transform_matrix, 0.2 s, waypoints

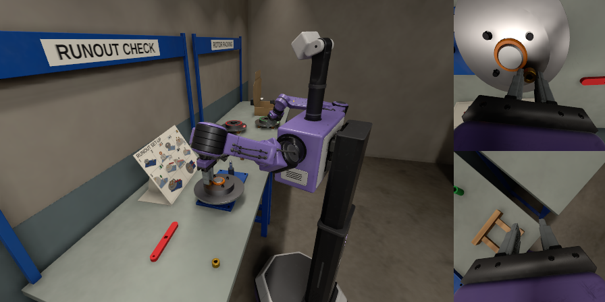R 452 -421 1035, 45 -19 -87, -37 -93 1, 40. L 416 269 971, 0 0 -100, -15 99 0, 25. Base. Camera -217 905 1551, 57 -70 -43, -79 -61 -4
right matrix: 0.812 -0.366 0.455 0.452 -0.314 -0.930 -0.188 -0.421 0.492 0.010 -0.871 1.035; gripper: 0.040
left matrix: -0.988 -0.154 0.001 0.416 -0.154 0.988 -0.002 0.269 0.000 -0.002 -1.000 0.971; gripper: 0.025
base: 0.000 0.000 0.000

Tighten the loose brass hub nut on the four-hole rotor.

right matrix: 0.812 -0.366 0.454 0.452 -0.314 -0.930 -0.188 -0.420 0.491 0.011 -0.871 1.034
left matrix: -0.993 0.122 0.000 0.417 0.122 0.993 -0.002 0.270 0.000 -0.002 -1.000 0.972; gripper: 0.015
base: 0.000 0.000 0.001
